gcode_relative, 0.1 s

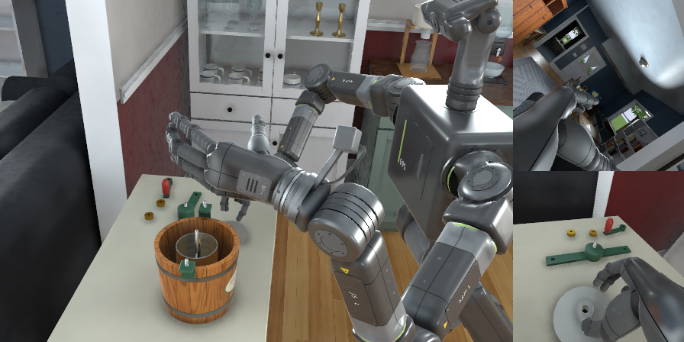R 449 -341 84, 35 25 -90, 59 -81 0, 51, tips 15 14 125, 24 80 125, 7 80 125, -10 40 66, -21 39 59. L 504 302 679, 25 -96 16, -96 -27 -11, 96, tips 15 12 123, 21 -106 124, 4 -106 125, -13 -107 122, -28 -104 102. Base. Camera 517 924 964, -9 -86 -50, -100 9 4

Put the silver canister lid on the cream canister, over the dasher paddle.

T1 G91 G1 X0.2 Y0.7 Z-3.4 A0.0 B0.0 C0.0 S51.7
